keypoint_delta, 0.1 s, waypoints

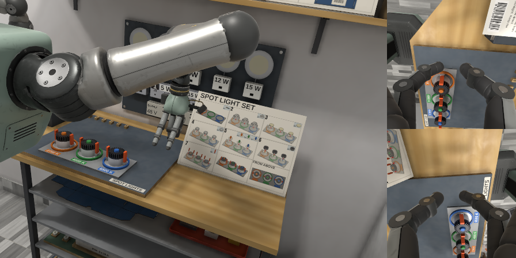R -6 441 898, 0 100 0, -35 0 -94, 21, tips 0 -20 145, 23 101 130, 0 19 147, -23 101 131. L -579 429 1110, 2 100 0, 35 0 94, 22, tips 0 21 145, 23 -103 129, 0 -19 146, -23 -102 130. Base. Camera 626, 5 41 91, 99 -13 0

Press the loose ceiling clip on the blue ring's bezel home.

R502500499499500506496500497t500499500i500501499m500500500r500502498 L483503506500500504497501496t500500500i500500500m500500500r500500500 B500500500
